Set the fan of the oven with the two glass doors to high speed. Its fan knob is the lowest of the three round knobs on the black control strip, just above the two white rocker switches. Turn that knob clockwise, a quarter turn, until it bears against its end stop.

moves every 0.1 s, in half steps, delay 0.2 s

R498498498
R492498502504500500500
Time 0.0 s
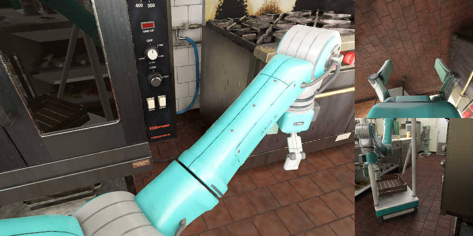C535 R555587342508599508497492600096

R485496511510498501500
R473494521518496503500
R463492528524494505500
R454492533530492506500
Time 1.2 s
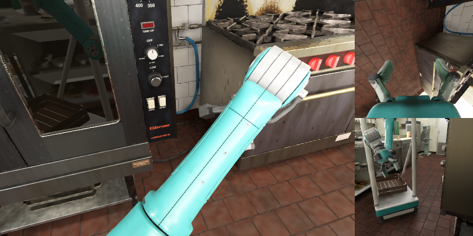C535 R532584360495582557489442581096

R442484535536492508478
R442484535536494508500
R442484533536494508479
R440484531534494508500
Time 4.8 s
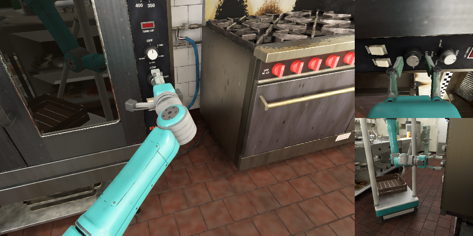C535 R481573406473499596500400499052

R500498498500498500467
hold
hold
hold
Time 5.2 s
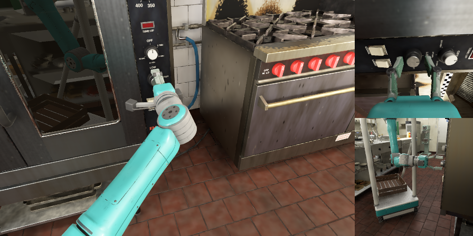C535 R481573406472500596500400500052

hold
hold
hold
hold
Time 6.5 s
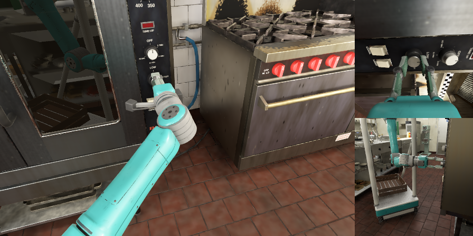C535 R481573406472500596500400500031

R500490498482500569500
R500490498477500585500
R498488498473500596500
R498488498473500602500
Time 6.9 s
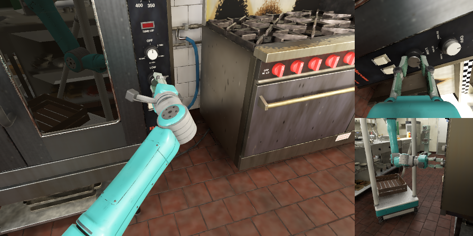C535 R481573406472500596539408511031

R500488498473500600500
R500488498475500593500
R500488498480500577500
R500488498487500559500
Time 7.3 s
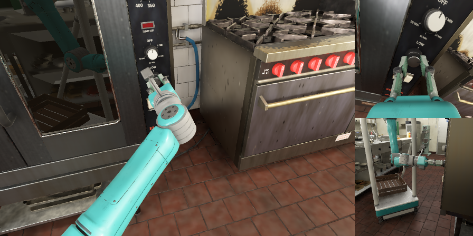C535 R481573406473501596589462526031

R500488498492500540500
R500488498495500526500
hold
R500490498502500506500
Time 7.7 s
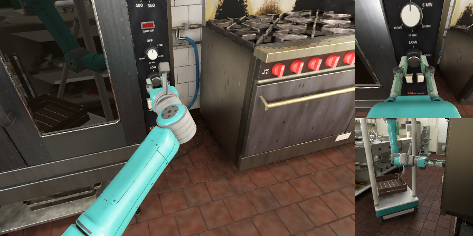C535 R481573406472501596596502528031

hold
hold
R500496498500500500500
hold
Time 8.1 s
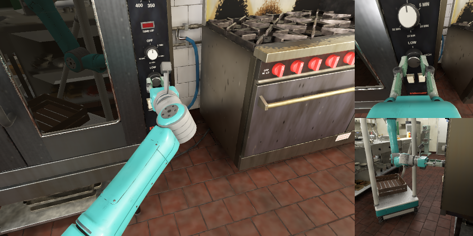C535 R481573406472501596596506528031

hold
hold
R500496498500500500500
hold
hold
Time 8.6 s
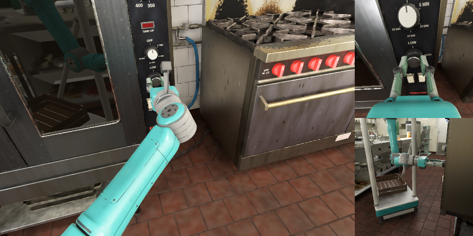C535 R481573406472502596596506528031

hold
R500496498500500500500
hold
hold
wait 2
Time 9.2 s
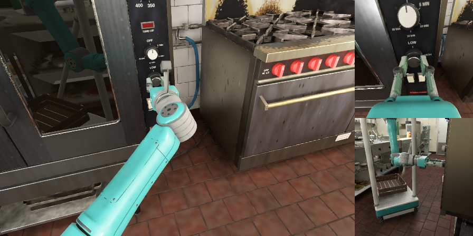C535 R481573406472503596596506528031

R500498498502500500522
hold
hold
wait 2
R498500498
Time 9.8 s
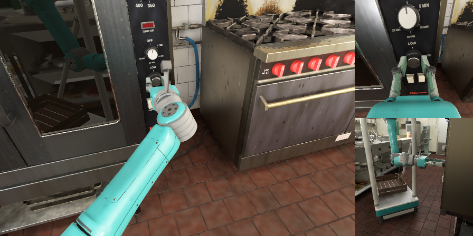C535 R481573406472502596596505528042

R499496490502500502500
R505494476504502502500
R512494459504502502514
R517494443
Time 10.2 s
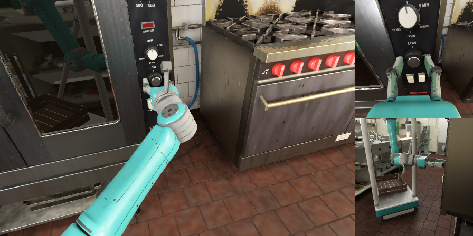C535 R481573405472501596596506528053

R520496433502500500540
R520498429500498500540
R519498437500498500540
R515496451500500500537
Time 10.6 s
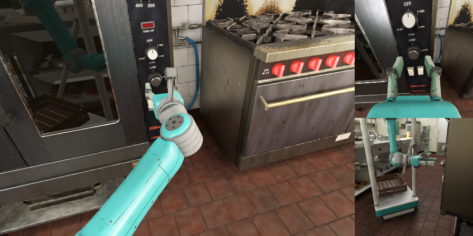C535 R484572394473499596596506527053

R508498468
hold
hold
hold
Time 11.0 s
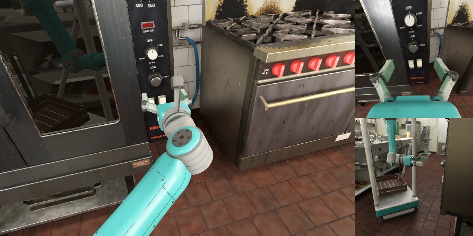C535 R488572383473500596596506527095

hold
hold
R500496498
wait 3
R498498498
hold
R498500498
R498502498
hold
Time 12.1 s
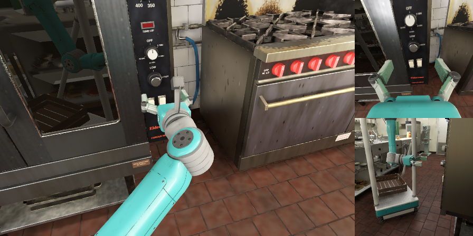C535 R488572383473500596596506527096

hold
hold
hold
hold
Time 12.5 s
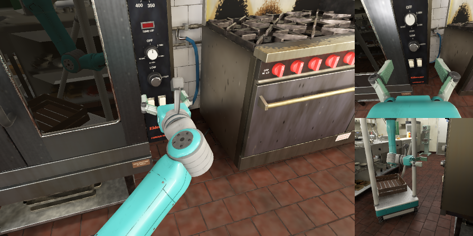C535 R487573383473500596596506527096

hold
hold
hold
hold
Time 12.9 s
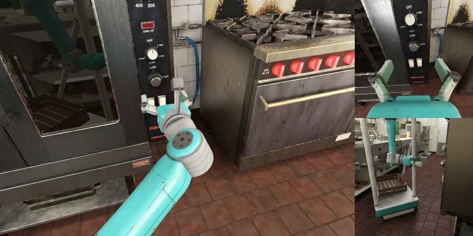C535 R487573383473500596596506527096

hold
hold
hold
hold
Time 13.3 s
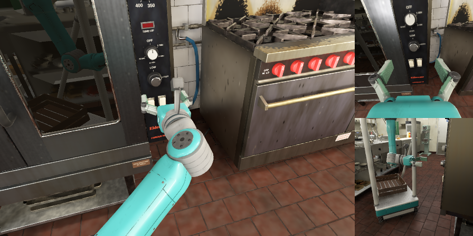C535 R487573383473500596596506527096

done
